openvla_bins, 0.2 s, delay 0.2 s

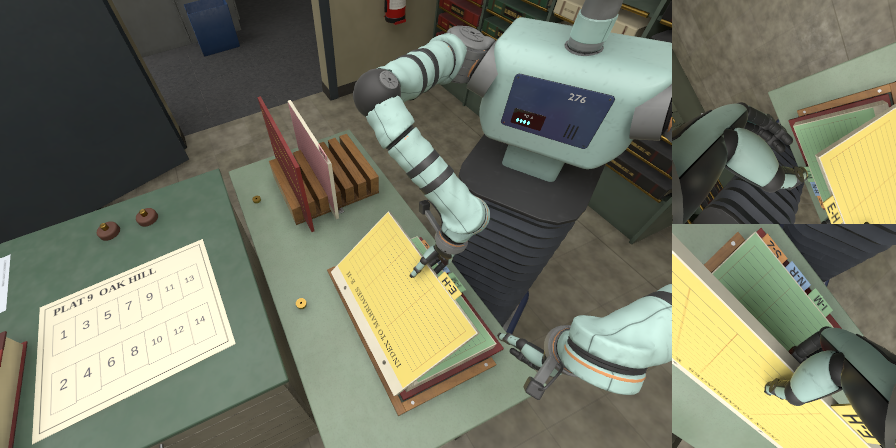R 187 117 821, -68 66 32, 62 28 73, 5, tips 13 29 105, 18 46 106, 3 47 105. L 297 205 605, -43 -8 90, -69 -61 -38, 30, tips 12 -18 104, 17 -60 105, 3 -60 105. Base. Camera 1736, -9 -62 -78

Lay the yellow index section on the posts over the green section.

140 131 139 117 109 144 0 128 128 128 128 128 128 128 128 128 128 128 128 128 128 128 93 128 128 128 128 128 128 128 128 128 128 128 128
